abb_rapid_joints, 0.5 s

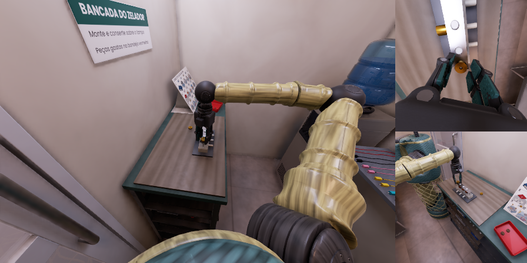R joints 138 75 53 131 -75 -90 120, 520 -355 117, 0 1 -100, -92 -39 0, 37. Torso joints 563. Head -34 38. Camera 122 -49 544, 65 -44 -62, -56 -83 0
MoveAbsJ [137.5,74.5,53.5,130.9,-74.7,-89.6,119.8], vmax, fine, tool0;
g_MoveTo 37.0;
Set_torso [563.0];
Set_head [-34.1,37.9];

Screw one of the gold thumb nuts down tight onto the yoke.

MoveAbsJ [137.5,74.4,53.5,130.8,-74.7,-89.6,119.1], vmax, fine, tool0;
g_MoveTo 12.0;
Set_head [-34.0,37.9];
